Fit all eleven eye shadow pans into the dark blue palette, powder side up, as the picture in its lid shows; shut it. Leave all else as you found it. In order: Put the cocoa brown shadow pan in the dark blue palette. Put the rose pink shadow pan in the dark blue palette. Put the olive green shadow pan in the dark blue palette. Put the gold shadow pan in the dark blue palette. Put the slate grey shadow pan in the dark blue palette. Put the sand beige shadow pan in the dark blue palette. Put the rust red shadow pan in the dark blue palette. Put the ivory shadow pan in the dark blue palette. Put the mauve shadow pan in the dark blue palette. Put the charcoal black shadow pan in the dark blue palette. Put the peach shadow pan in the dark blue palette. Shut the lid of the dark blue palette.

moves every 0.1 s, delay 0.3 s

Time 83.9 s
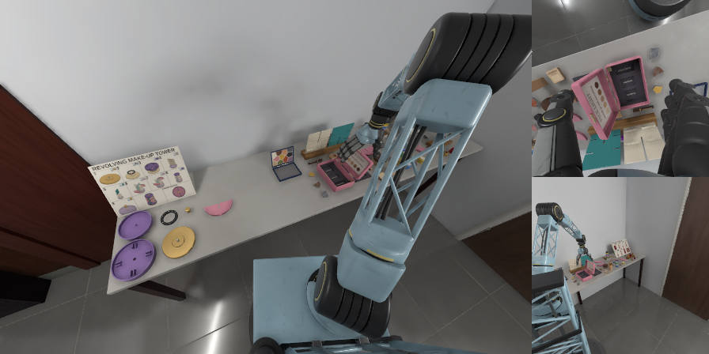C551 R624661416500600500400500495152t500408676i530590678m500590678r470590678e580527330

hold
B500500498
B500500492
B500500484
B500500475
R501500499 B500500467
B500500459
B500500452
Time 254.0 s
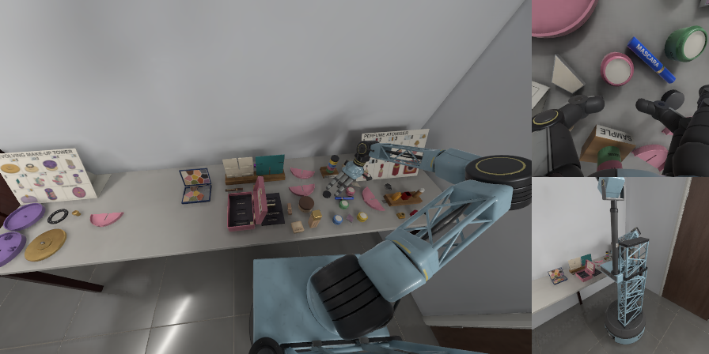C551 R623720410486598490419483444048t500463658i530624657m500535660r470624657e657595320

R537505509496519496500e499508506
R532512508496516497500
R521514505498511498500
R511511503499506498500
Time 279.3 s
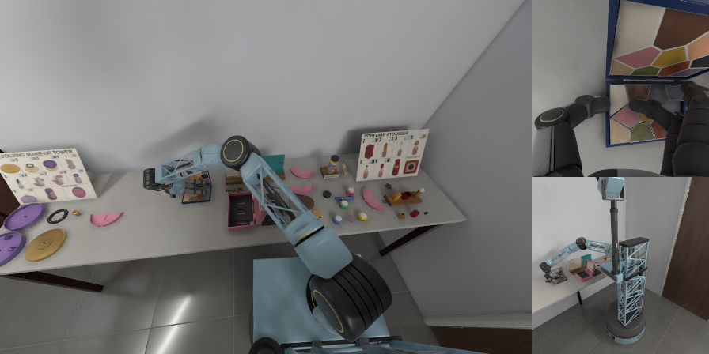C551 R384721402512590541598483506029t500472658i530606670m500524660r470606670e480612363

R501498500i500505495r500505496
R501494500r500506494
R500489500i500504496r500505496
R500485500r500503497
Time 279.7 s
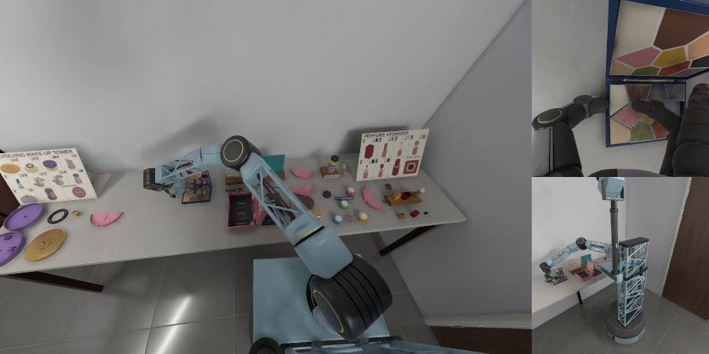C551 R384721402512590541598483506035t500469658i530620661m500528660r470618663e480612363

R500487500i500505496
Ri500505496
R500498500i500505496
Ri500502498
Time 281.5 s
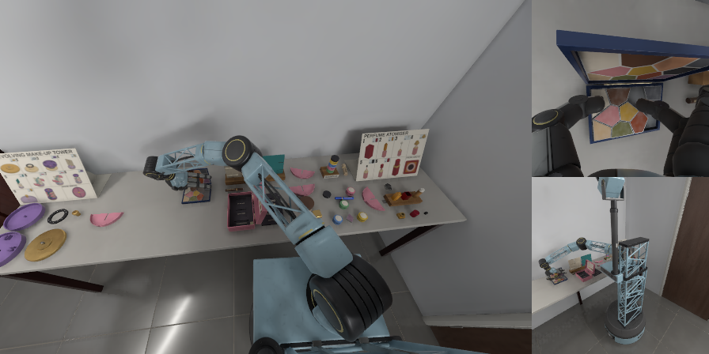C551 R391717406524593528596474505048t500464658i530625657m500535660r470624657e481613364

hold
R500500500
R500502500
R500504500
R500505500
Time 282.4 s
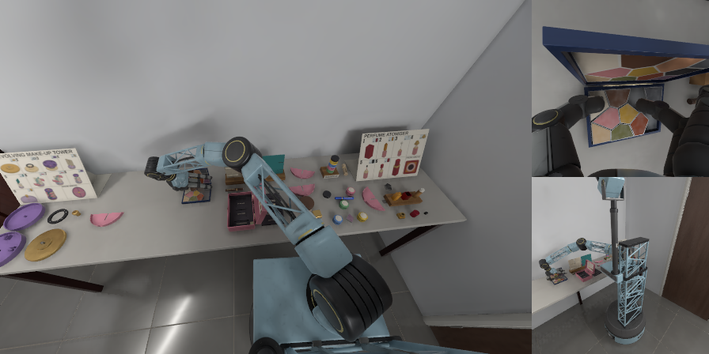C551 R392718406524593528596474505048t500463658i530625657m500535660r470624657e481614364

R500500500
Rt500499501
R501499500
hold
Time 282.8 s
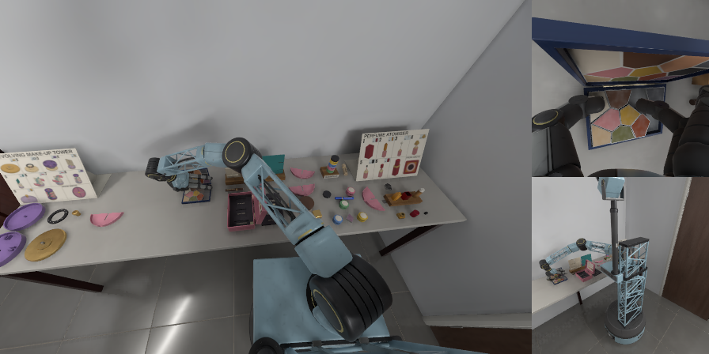C551 R392720406524593528596474505048t500464657i530625657m500535660r470624657e481615364

Rt500499501
hold
hold
hold
R500501500
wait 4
Rt500499501
hold
R501501499
hold
hold
R501502499
hold
R501501499
Rt500498501
hold
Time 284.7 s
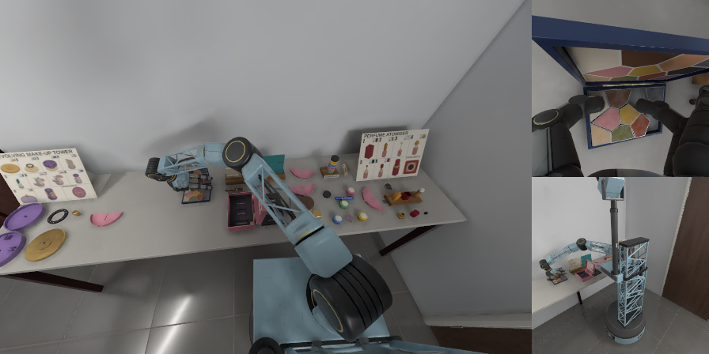C551 R392719406524593528596474505048t500463658i530625657m500535660r470624657e481615364

hold
R500496500
R500491500
R500486500
R501484500t500501500
R500489500t500501499
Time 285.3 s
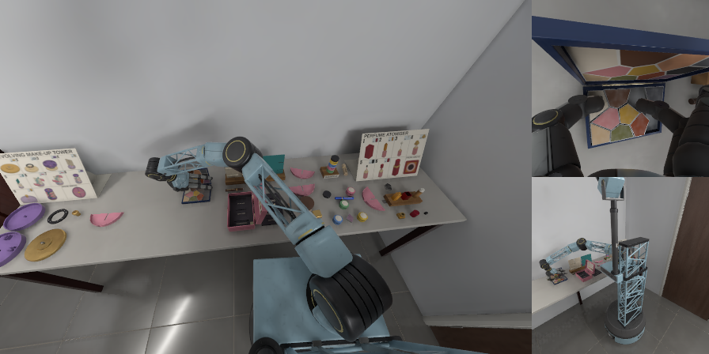C551 R392718406524593528596474505049t500462659i530625657m500535660r470624657e482614364

R500495500
hold
hold
hold
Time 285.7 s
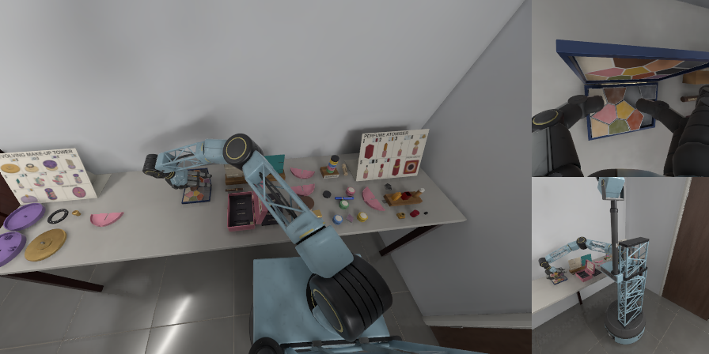C551 R392714406524593528596474505049t500462659i530625657m500535660r470624657e482611365

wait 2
R507497499500502500500t500503500m500497500
R515493498499506500500t500505500m500495500
R528485496499512500500t500504500
R539479495498517500500m500495500
R551474493497521501500t500502500m500499500
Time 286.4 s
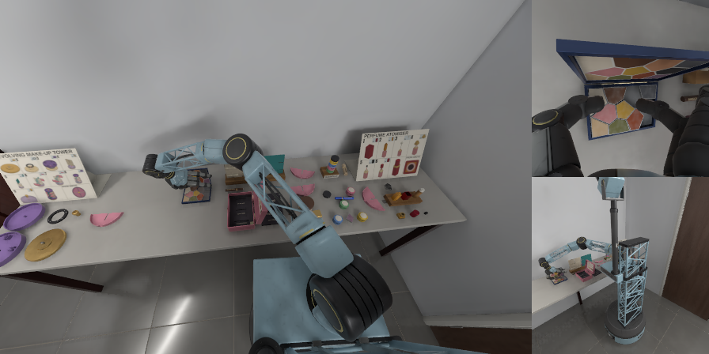C551 R393713406524593528596474505048t500463658i530625657m500534660r470624657e483611365

R558471493497525501500t500504499i500498502m500496498r500499501
R562469492497527501500t500502500i500499500m500499500r500501500
R562469492496527501500t500501499m500497499r500500501
R563470493496527502500t500504499i500496503m500493498r500495504
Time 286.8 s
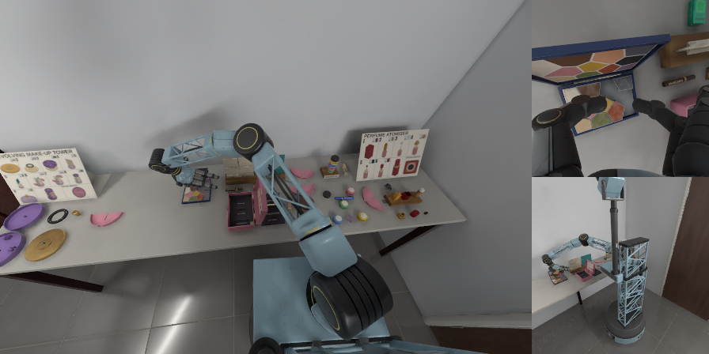C551 R404708404528593522596474488039t500467658i530625657m500529660r470624657e494602370

R563470494496528502500t500500499i500502499m500499500r500499500
R563471494497529501500t500500501m500502501r500502498e563472504
R563472495497530501500t500499501e564475501
R564474496497530502500
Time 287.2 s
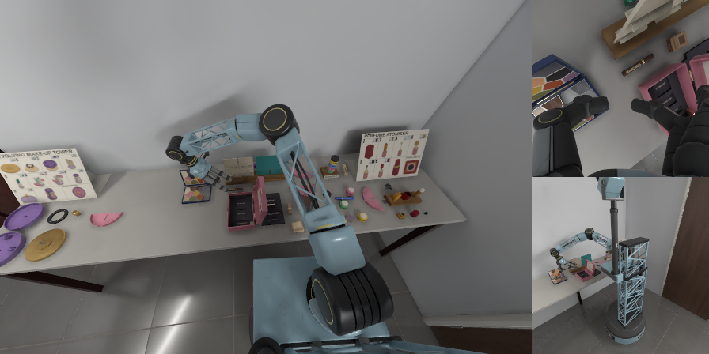C551 R428696400530595508587476456034t500469658i530623658m500527659r470624658e517589375

R564475497497530502500
R564478497497531502500m500501500
R564481497497532503500
R563484497498532503500
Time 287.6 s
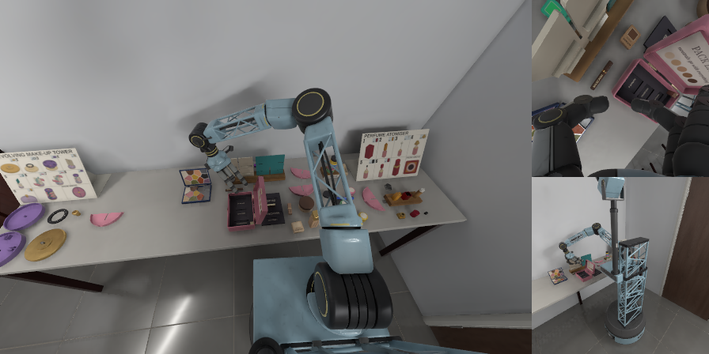C551 R457684397526596493560478423034t500470658i530625657m500527660r470625657e543577375

R563487496498531503500e565479476
R561492495499531503500e562481473
R560497494499530503500e560482470
R560500492500530503500e555482466
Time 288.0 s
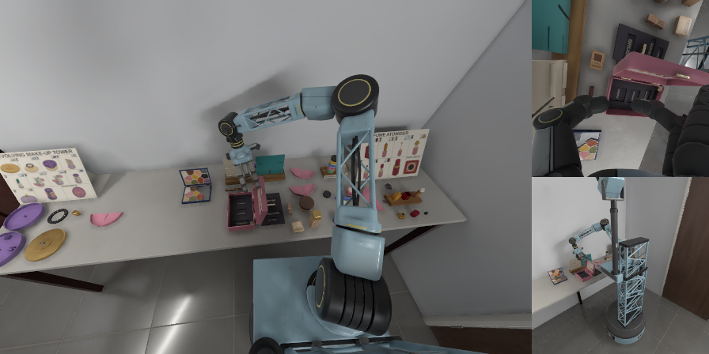C551 R481676395516597481523478405035t500470658i530625657m500528660r470625657e569566368

R559504489500530503500
R561509487500531502500
R562512486501531502500
R562515485502531502500
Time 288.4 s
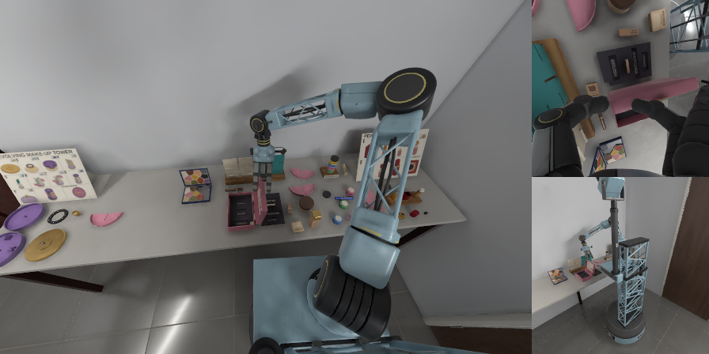C551 R505675392503597477483478404035t500470658i530625657m500528660r470625657e593558356

R561517484502531502500
R560519483502532502500e534486454
R559521482502532501500e528487456
R559522481503531501500
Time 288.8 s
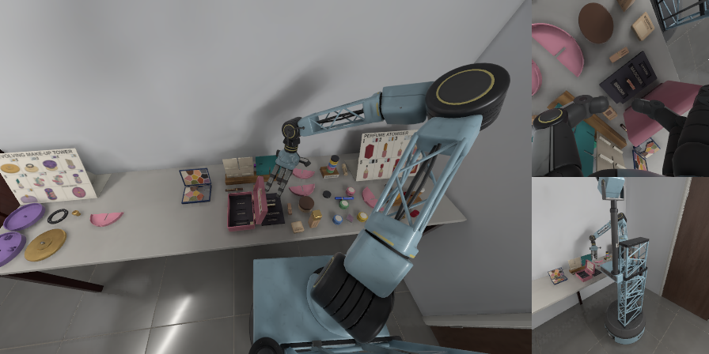C551 R530679387490598481444478420035t500470658i530625657m500528660r470625657e612550338

R558523481503531500500
R557524481503531500500
R557525481503531499500
R557525481503531499500
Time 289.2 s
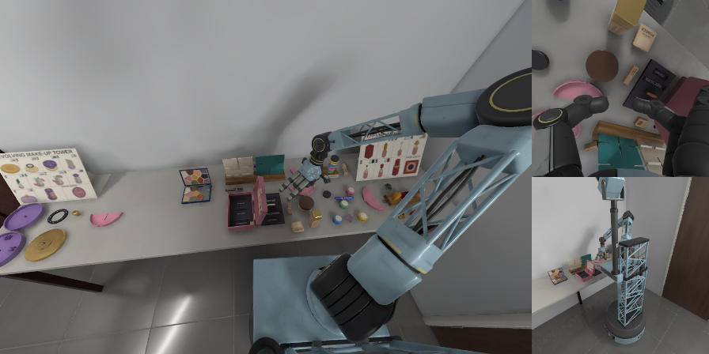C551 R550686381482598489418479447035t500470658i530625657m500528660r470625657e623544321

R557525481503531498500
R556526481502531498500
R556527480502531497500
R556528481502530497500
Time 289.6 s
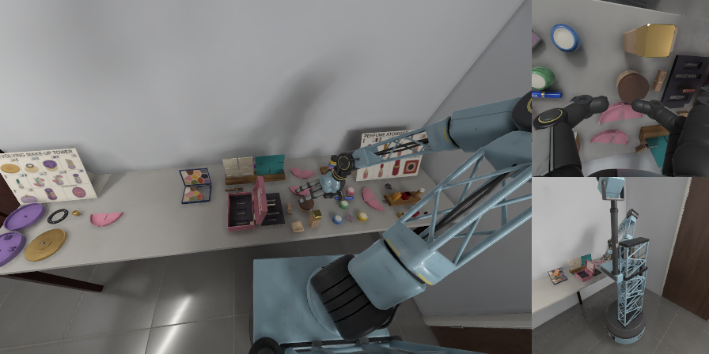C551 R576697372480598503402480491035t500470658i530625657m500528660r470625657e626539308

R555528481502530497500
R550527483502527497500
R543525486501523497500
R531520490501516497500
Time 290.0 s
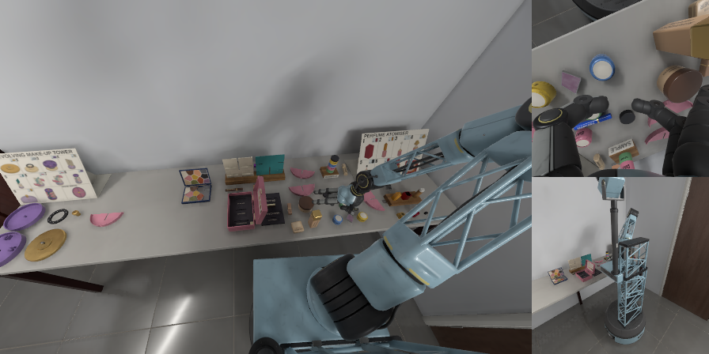C551 R599708365485598514407482533035t500470658i530625657m500528660r470625657e625537307

R520514494500510497500
R509507497500505498500
hold
hold
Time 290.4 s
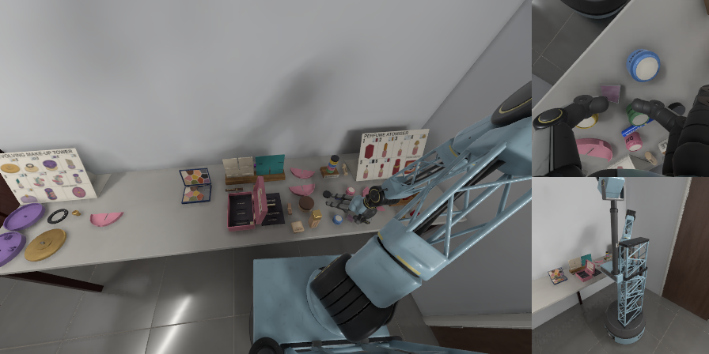C551 R617718359493598520423482561035t500470658i530625657m500528660r470625657e622539315

R500500500
hold
hold
hold
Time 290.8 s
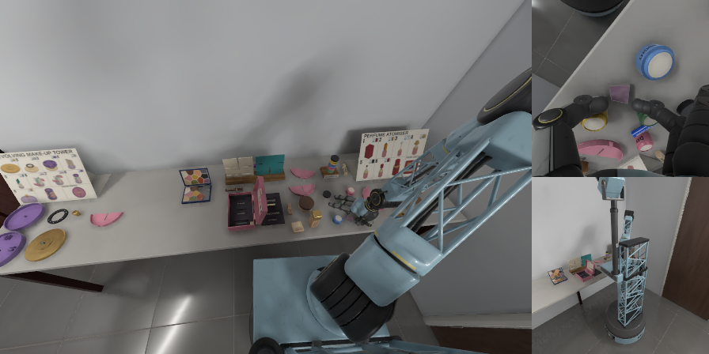C551 R619720358495598520425483564035t500470658i530625657m500528660r470625657e620540319

hold
R499502500500499500500
R499505499
R499506498500498500500
R499505498
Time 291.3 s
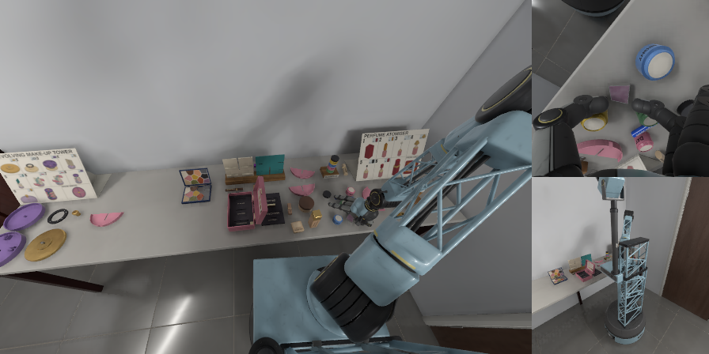C551 R619720358496598520425483564035t500470658i530625657m500528660r470625657e620540319

R500505498500498500500
R499505498
R500504499
R500503500
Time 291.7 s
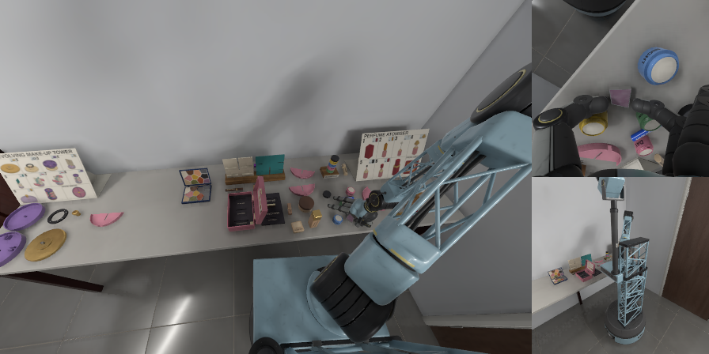C551 R619723357495598520424483563035t500470658i530625657m500528660r470625657e620541321

R501503502
R501503502
R501502502
R500499500
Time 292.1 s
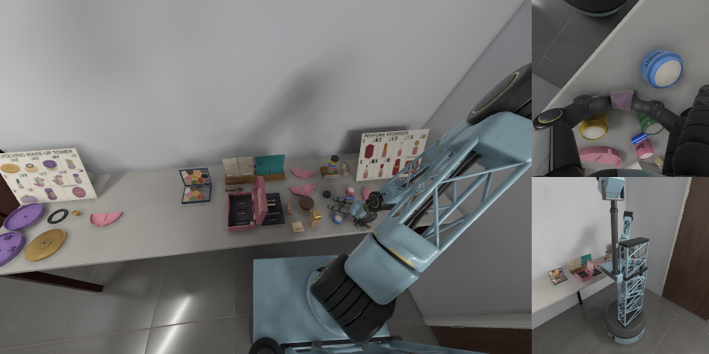C551 R619724357495598520423483562035t500470658i530625657m500528660r470625657e620543322

hold
hold
hold
hold
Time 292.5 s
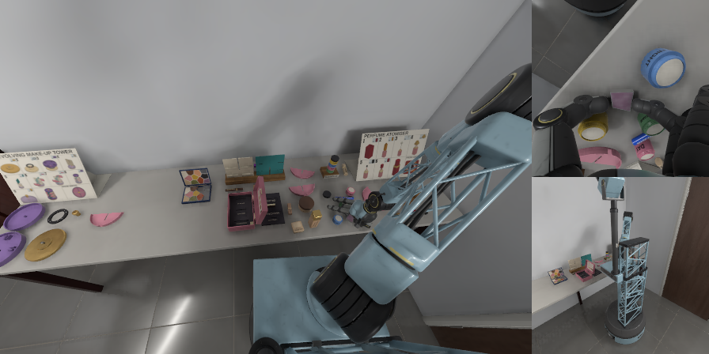C551 R619725357495598520423483562035t500470658i530625657m500528660r470625657e620543323

hold
R500500500
hold
hold
R500501501
R500502501
R500500500
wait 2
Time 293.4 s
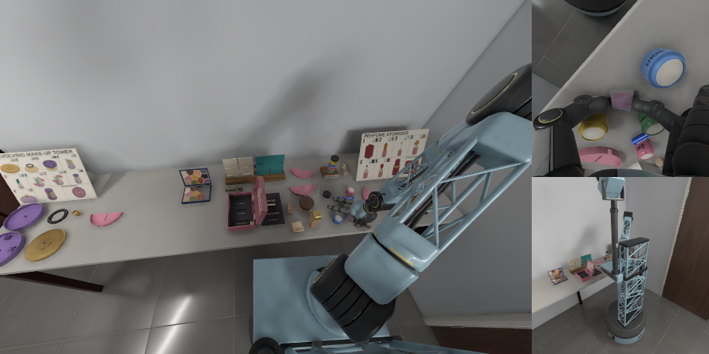C551 R619725357495598520423483562035t500470658i530625657m500528660r470625657e620543323

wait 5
R500501500
hold
hold
Rt500502500m500498500
Rt500505500m500495500
hold
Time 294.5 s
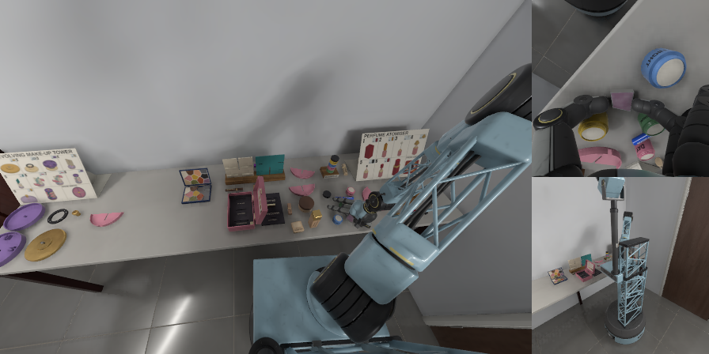C551 R619725357495598520423483562035t500470658i530625657m500528660r470625657e620543323

Rm500501500
Rt500498500m500499500
Rt500500499i500498502m500496498r500496503
R499499500i500494505r500493506
R500496500i500492506m500496499r500493506
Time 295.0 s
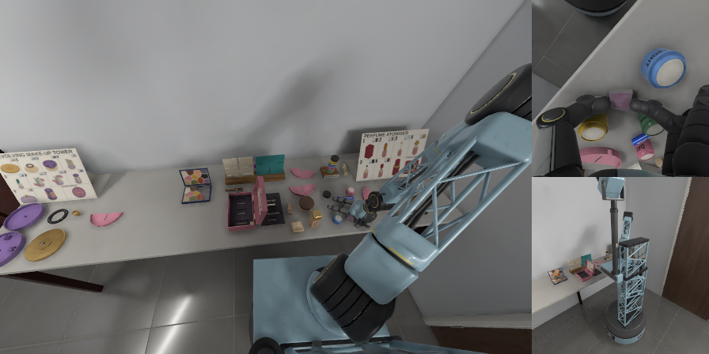C551 R619725357495598520423483562028t500474658i530625657m500525660r470625657e620543323

R499491500t500502500i500493506r500493505
R495483501500498500500i500492506r500492506
R488475503500496500500i500492506m500497499r500492505
R476468506500492500500t500503499i500496503m500496499r500494504
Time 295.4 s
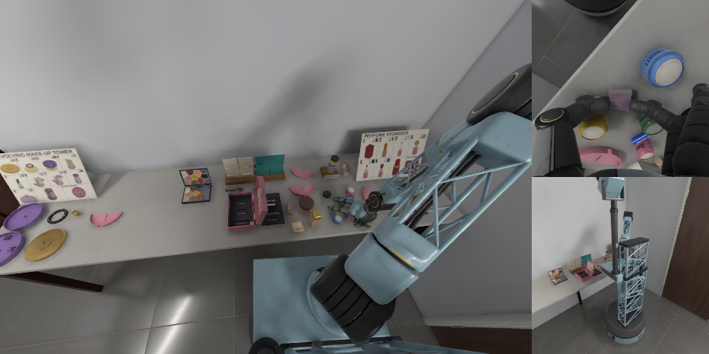C551 R619724357495598520423483562028t500473657i530618663m500523659r470618662e620543322

R464464509499489501500i500497502r500494504
R451463513499484501500
R442464515500481502500i500499500r500496502
R436466515500479502500i500499500
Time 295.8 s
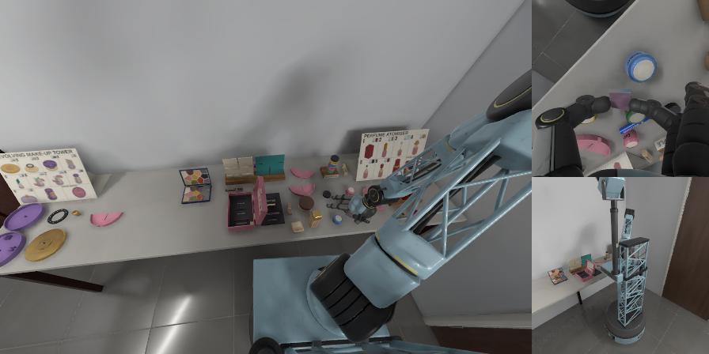C551 R612713359494598519419484556027t500473658i530611668m500523660r470610668e618536315

R435467514500478502500i500498501r500499501
R434468513500476502500i500496502
R434469512500475502500
R433470511499475502500
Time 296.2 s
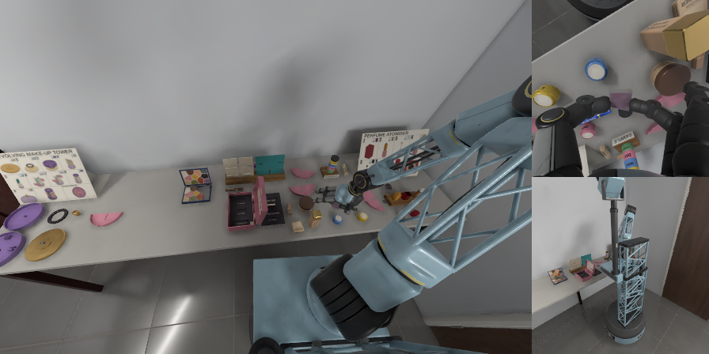C551 R589699365488598516407483533027t500473658i530609669m500523660r470605671e613528306

R433470511499475501500
R432471511500475501500
R432472511500475502500
R431473510500476502500
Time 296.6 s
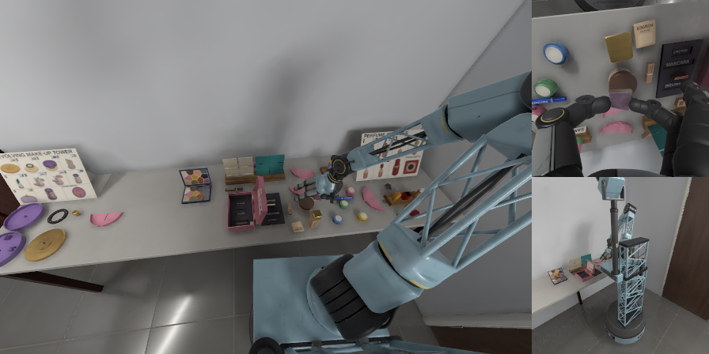C551 R563686369483598510401483501027t500473658i530605671m500523660r470605671e610525304

R431475510499476501500
R429479509500476500500
R428483509500476500500
R431488509500478500500e481517544
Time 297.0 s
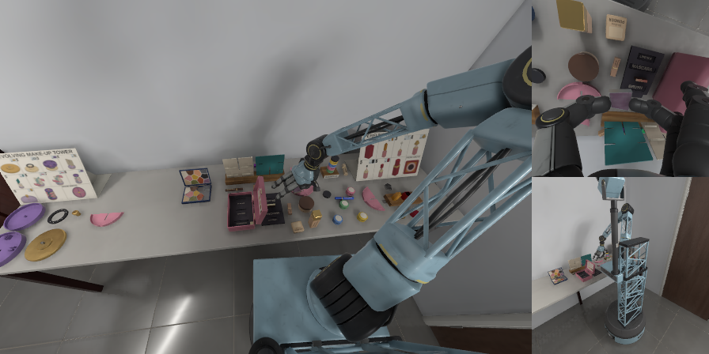C551 R536675373481598504407483467027t500473658i530605671m500523660r470605671e606526310

R434492509501479500500
R438497508501480500500
R440502507501481501500
R442508507501482501500
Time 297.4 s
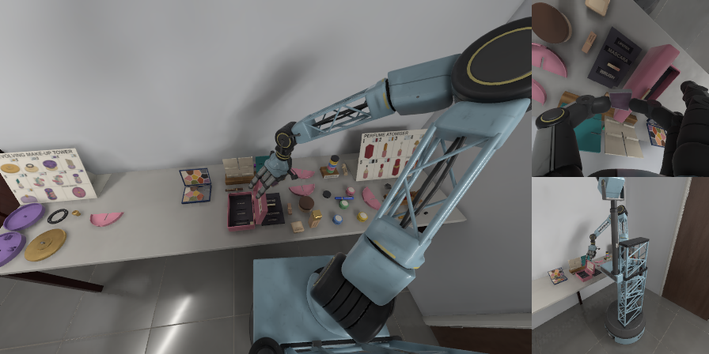C551 R511669377482598498420484442027t500473658i530605671m500523660r470605671e599531325

R444516508501483501500
R444521507501483500500
R443528508501482501500
R442533509500481501500
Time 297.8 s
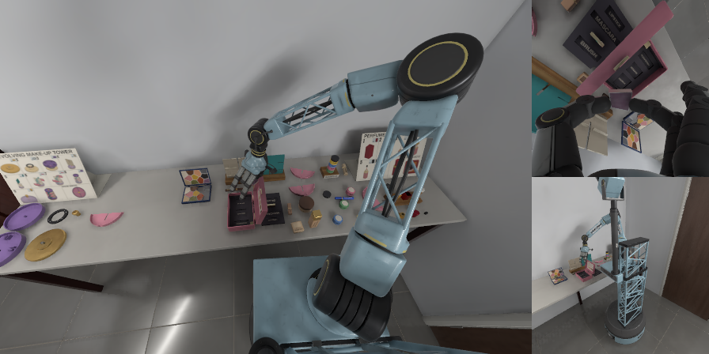C551 R484670380483598494441485421027t500473658i530605671m500523660r470605671e587539343

R441539510500481501500e454551544
R440541510500481501500
R440543510501481502500
R440543510501481502500
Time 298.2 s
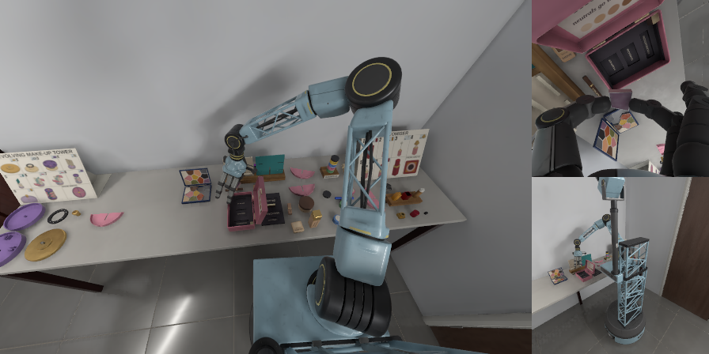C551 R461682384485598489463484408027t500473658i530605671m500523660r470605671e570554361

R441545510501481501500
R442545510500482501500
R448541509500484501500
R457536508501486502500
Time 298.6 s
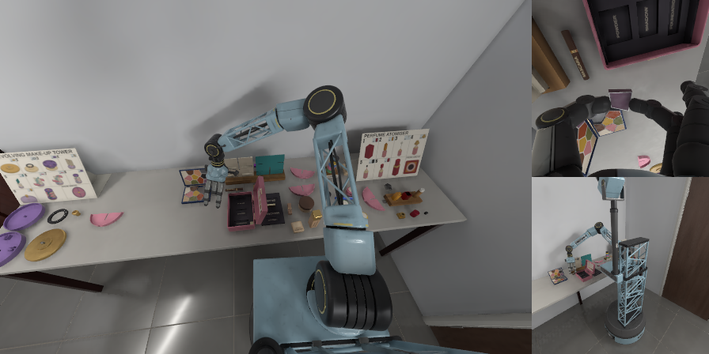C551 R440697387487598485486483402027t500473658i530605671m500523660r470605671e549576376

R470527506501490502500
R483518504501494501500
R493508503
hold
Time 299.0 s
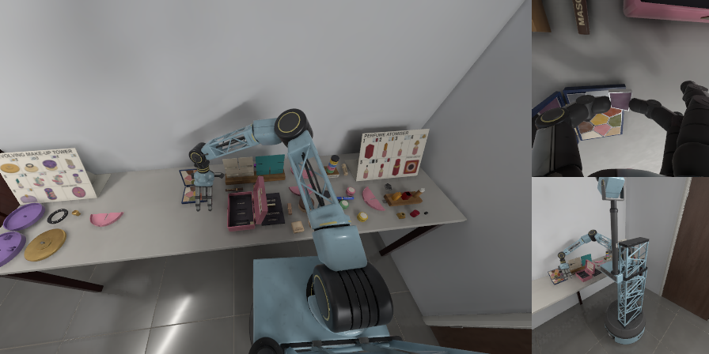C551 R417716390490598481512482402027t500473658i530605671m500523660r470605671e528598380

hold
hold
hold
hold
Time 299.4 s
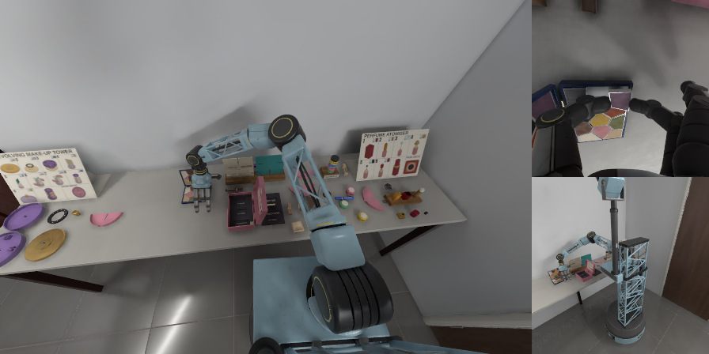C551 R414719391491598481515483403027t500473658i530605671m500523660r470605671e522603381

hold
R500500500
R500501499500501500500
R501502499
R501502499500501500500
hold
R500502499
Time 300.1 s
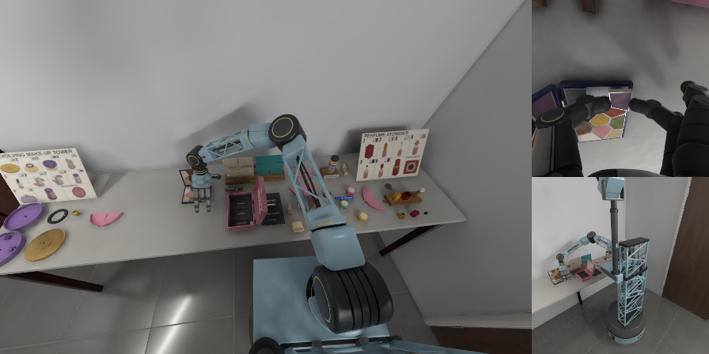C551 R414719391491598482515483403027t500473658i530605671m500523660r470605671e522603381

R500503500
R500504500
R500504500
R500504499
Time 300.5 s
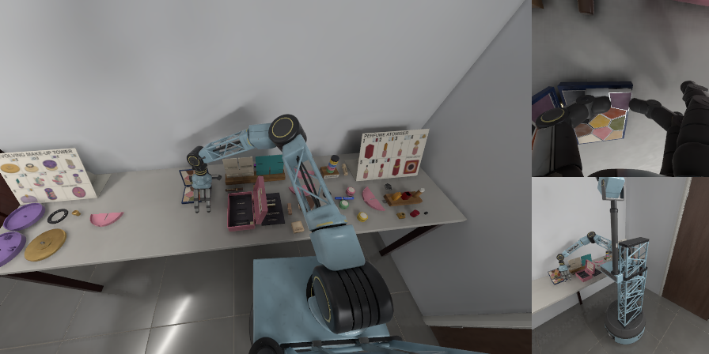C551 R414720391490598482513483402027t500473658i530605671m500523660r470605671e522603381

R500500500
hold
hold
hold
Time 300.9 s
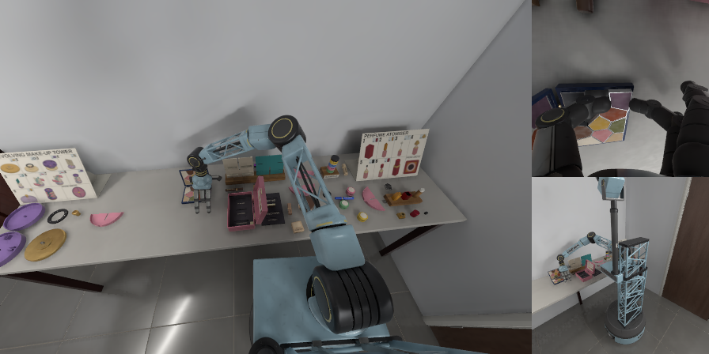C551 R414721391490598482513483402027t500473658i530605671m500524660r470605671e522604381

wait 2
R501499500
R501498500
R499498500
R497499501
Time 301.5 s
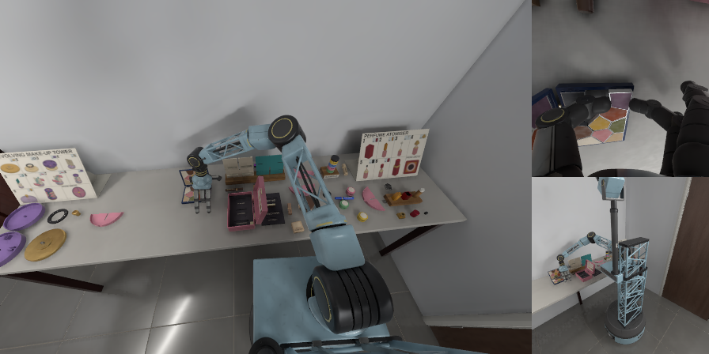C551 R414721391490598482513483402027t500473658i530605671m500524660r470605671e522604381

R496500501
R496500502
hold
hold
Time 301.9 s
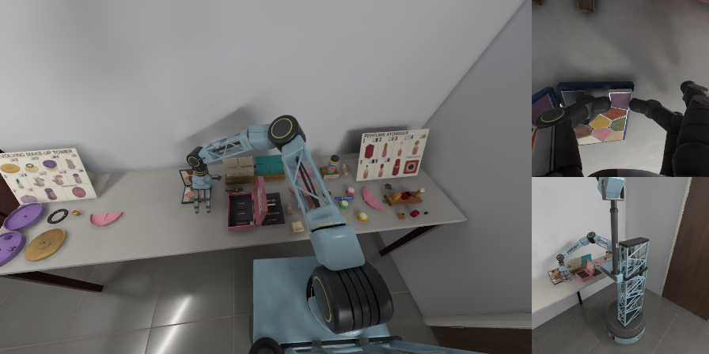C551 R413721391490598482513483402027t500473658i530605671m500524660r470605671e522604381

hold
hold
hold
hold
hold
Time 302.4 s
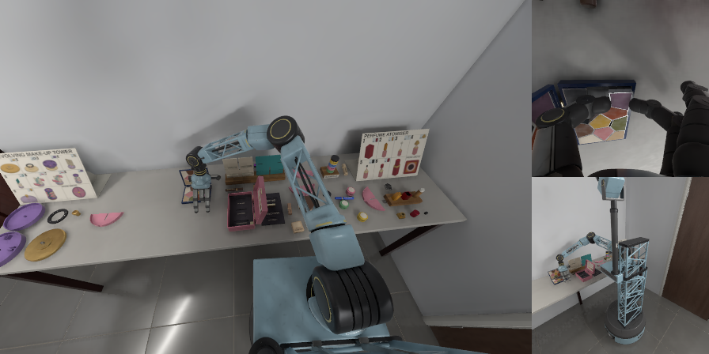C551 R412721392490598482513483402027t500473658i530605671m500524660r470605671e521605380

R500499499500501503500
R500499498500501505500
hold
hold
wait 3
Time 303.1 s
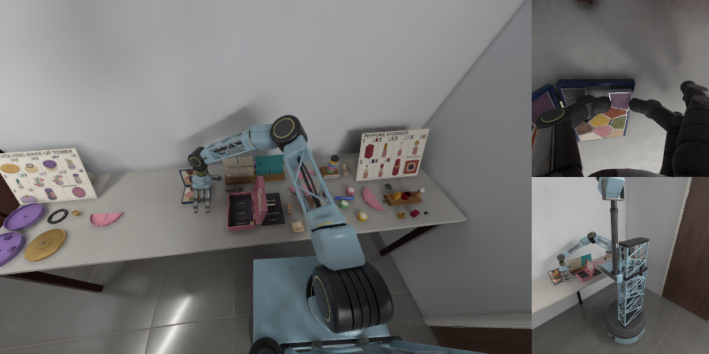C551 R412721391486597482513484402027t500473658i530605671m500524660r470605671e524604381

hold
hold
Rt500501500m500498499
Rt500499500m500499500
Rm500501500
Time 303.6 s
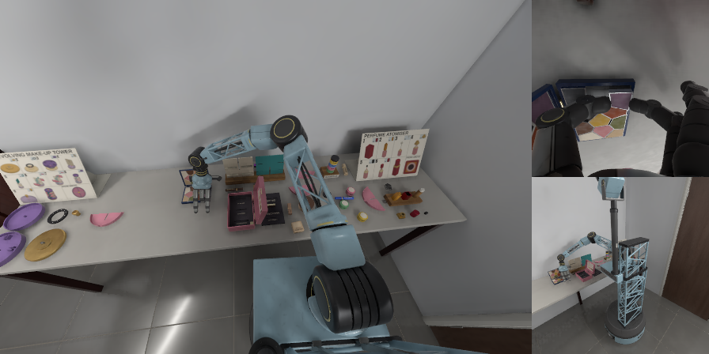C551 R412721391486597482513484402027t500473658i530605671m500524660r470605671e524604381

Rt500499500
Rt500499500m500502500
Rt500497500i500509495m500504500r500509494
Ri500513492r500514491
Rt500498500i500514490r500515490
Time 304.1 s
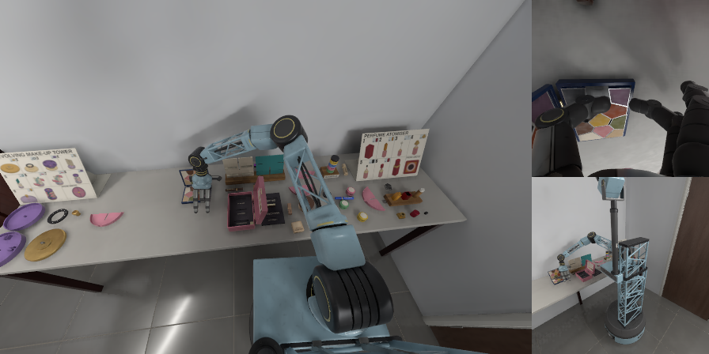C551 R412721391486597482513484402029t500473658i530605671m500524660r470605671e524604381

Ri500510492r500510492
Ri500507494r500506495
R500498500
R500494500i500502498r500502498
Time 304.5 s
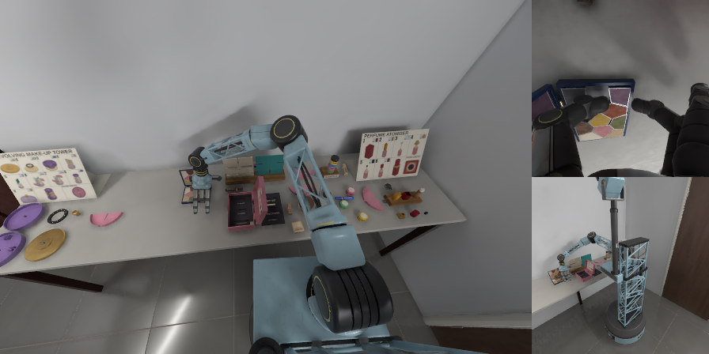C551 R412721391486597482513484402034t500470658i530619662m500528660r470619662e524604381

R500489500
R501486500i500501499
R501487500r500501499
hold
